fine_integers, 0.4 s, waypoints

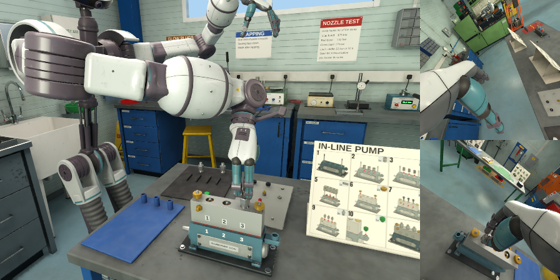R 737 -248 210, 0 0 -100, 5 -100 0, 6, tips 24 45 153, 33 72 155, 9 71 153. L 637 371 631, -1 0 -100, -96 -27 1, 119, tips 21 14 152, 30 -130 154, 6 -130 154. Base. Camera 873 -817 540, -36 88 -32, 93 37 -3
73655,-24768,20957,31384,825,53,608,2372,4534,15312,3345,7246,15460,875,7118,15347,63733,37126,63118,25031,-18920,-83,11900,2148,1365,15190,2991,-12958,15360,582,-13010,15449,0,0,0

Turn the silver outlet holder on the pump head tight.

73729,-24953,20757,28654,12866,-42,3476,2177,3094,15303,3344,8549,15454,871,8567,15429,63691,37044,62965,25029,-18919,-100,11900,2148,1365,15190,2991,-12958,15360,582,-13010,15449,-4,-23,-13
